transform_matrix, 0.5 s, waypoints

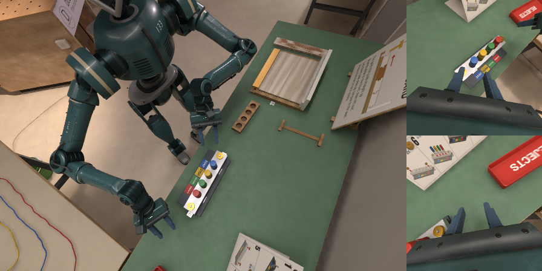R 549 -430 933, 61 -16 -77, -24 -97 1, 43. L 461 -86 1006, 48 -43 -77, -66 -75 1, 43. Base. Camera 695 -250 1663, -37 23 -90, 73 68 -13
right matrix: 0.750 -0.245 0.615 0.549 -0.185 -0.970 -0.160 -0.430 0.635 0.006 -0.772 0.933; gripper: 0.043
left matrix: 0.578 -0.663 0.475 0.461 -0.507 -0.749 -0.427 -0.086 0.639 0.006 -0.769 1.006; gripper: 0.043
base: 0.000 0.000 0.000

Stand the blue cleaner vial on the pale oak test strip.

right matrix: 0.750 -0.245 0.614 0.549 -0.186 -0.969 -0.161 -0.430 0.635 0.007 -0.773 0.933
left matrix: 0.582 -0.663 0.472 0.445 -0.509 -0.749 -0.424 -0.072 0.634 0.007 -0.773 1.017
